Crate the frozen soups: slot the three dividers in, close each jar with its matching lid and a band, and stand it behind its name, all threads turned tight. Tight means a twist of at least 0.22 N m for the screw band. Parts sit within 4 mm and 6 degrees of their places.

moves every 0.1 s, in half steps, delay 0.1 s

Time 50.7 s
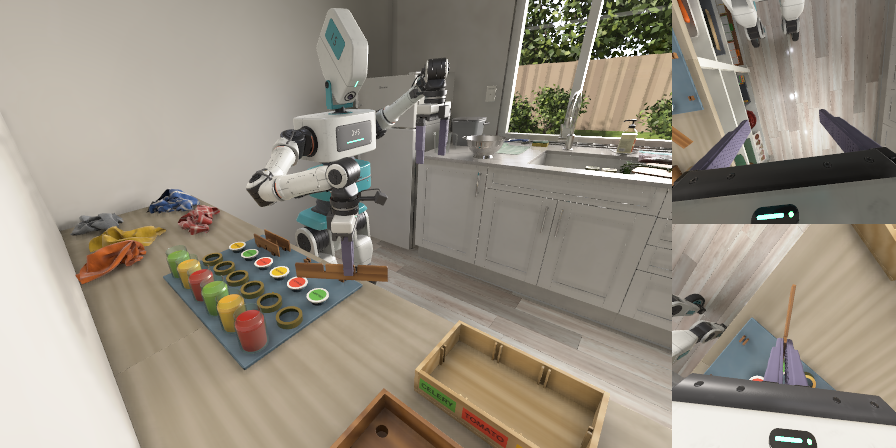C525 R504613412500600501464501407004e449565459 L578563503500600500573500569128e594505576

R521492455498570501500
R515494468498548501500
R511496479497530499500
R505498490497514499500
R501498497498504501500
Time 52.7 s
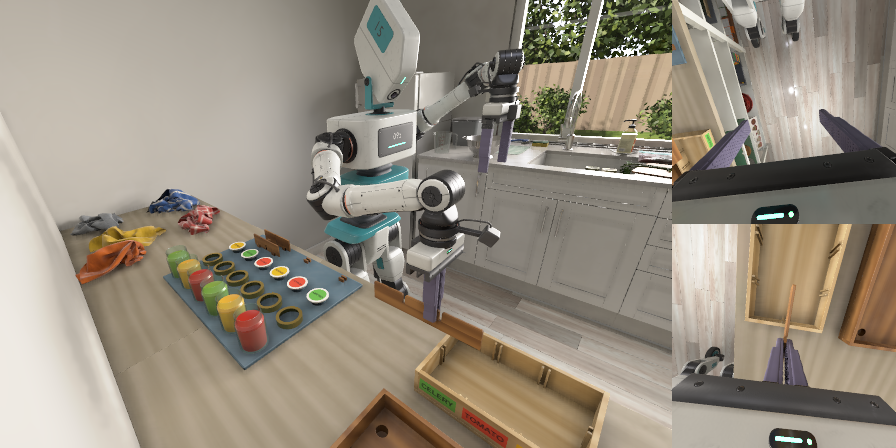C525 R547611363500600500429500430004e497563416 L617563461500600500572500569128e634505534

B559500500
B554500500
B548500500
B540500500
B530500500
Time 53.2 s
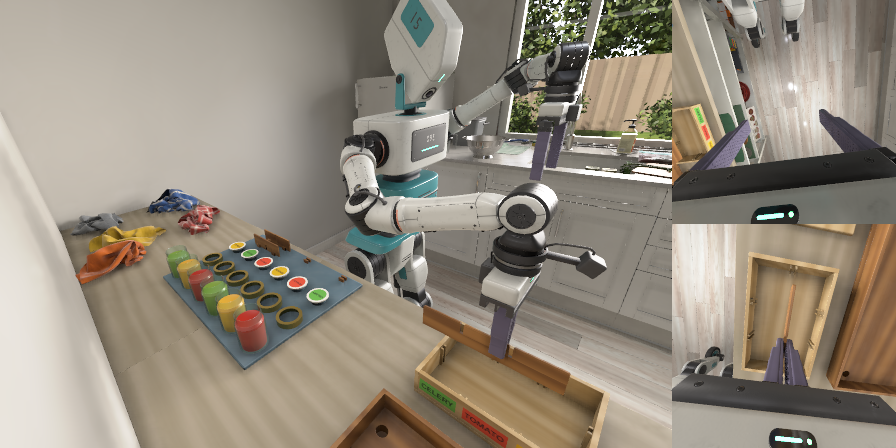C525 R568612341500600500429500430004e517563395 L639563439500600500572500569128e653505513

B521500500
B511500500
hold
hold
hold
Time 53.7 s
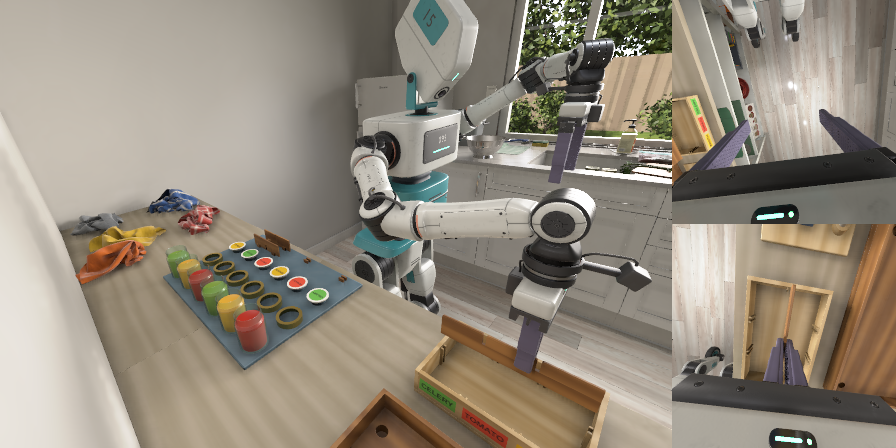C525 R571611338500600500429500430004e521563391 L641563437500600500573500569128e657505509

hold
hold
hold
hold
R506514498500504500500
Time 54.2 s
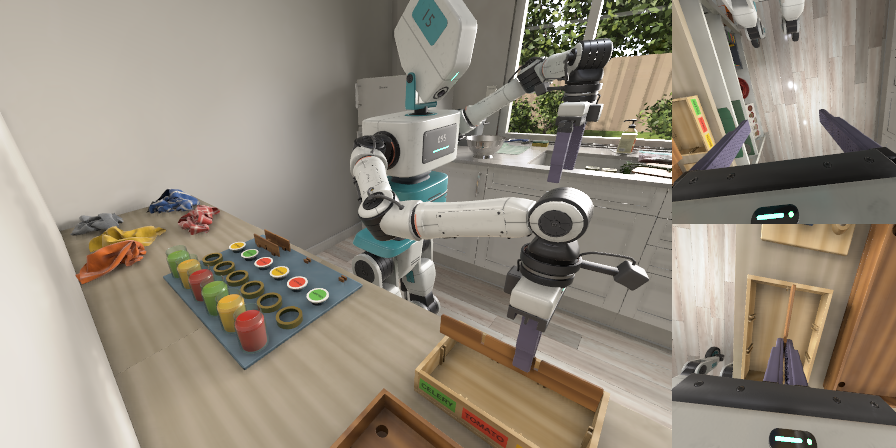C525 R571611338500600500429500430004e521563391 L641563437500600500573500569128e657505509

R509528496503506501500
R508530499503502503500
R504522499503498503500
R502512499503498503500
R502504499
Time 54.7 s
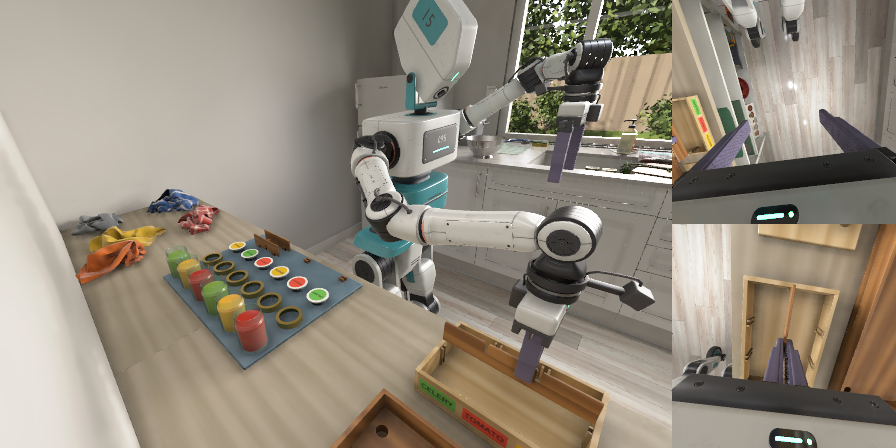C525 R573618337498600503428500431004e526564392 L641563436500600500573500569128e657505509

hold
hold
R498500501
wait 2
R500502500500502500500
R500504500500504500500
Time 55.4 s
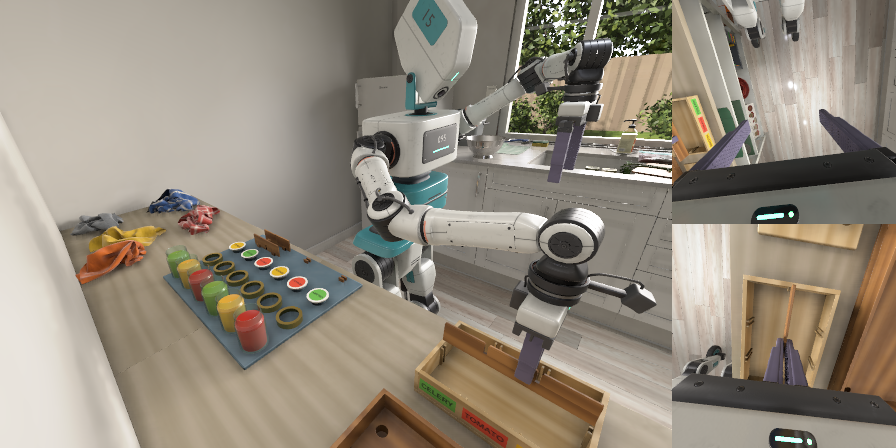C525 R573618337497600503427500431004e526564392 L641563436500600500573500569128e657505509

R500506500
R500508500500498500500
R500508500
R500508500
R500508500
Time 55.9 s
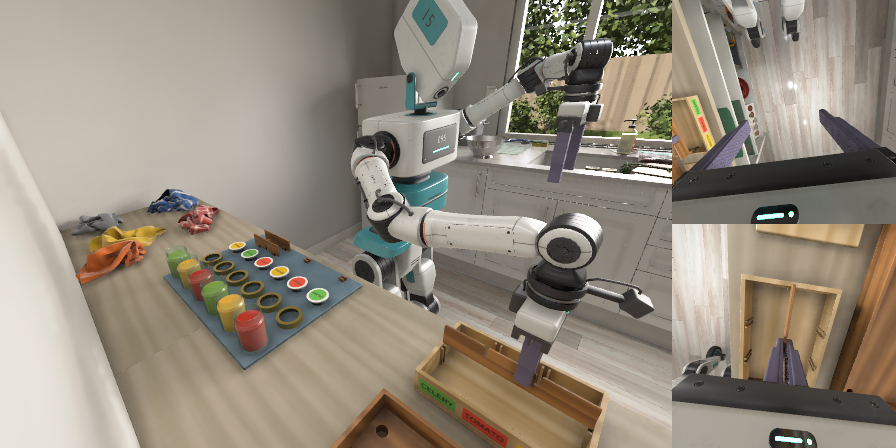C525 R572620337497600503427500431004e526565392 L641563436500600500573500569128e657505509

R502506499
R502504499
R501504497
R501506497
R502506499
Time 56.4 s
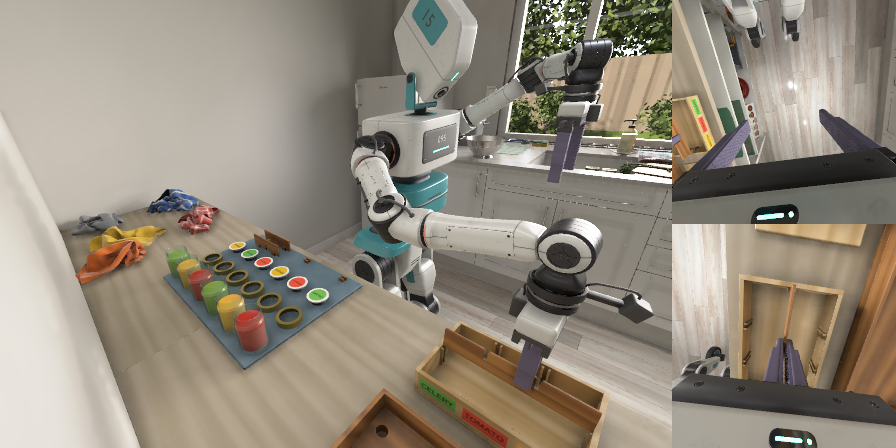C525 R573622337497600503427500431004e526565392 L641563436500600500573500569128e657505509

R501508502
R500510500
R500510500499500498500
R500510500497500497500
R498510501497500497500
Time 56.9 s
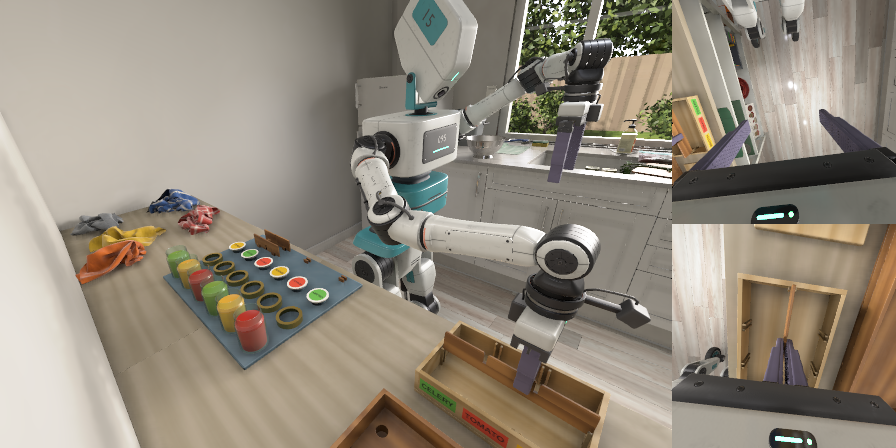C525 R573624337498600501428500431004e525567392 L641563436500600500573500569128e657505509

R498508501497500497500
R498510501
R500510500
R500512500
R500512500
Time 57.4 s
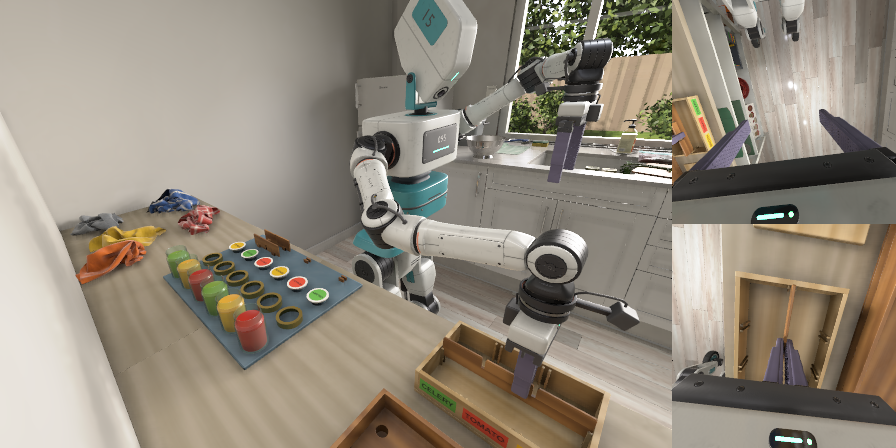C525 R573627337500600500428500431004e522569393 L641563436500600500572500569128e657505509

R500510500
R500510500
R500510500
R500510500
R500510500
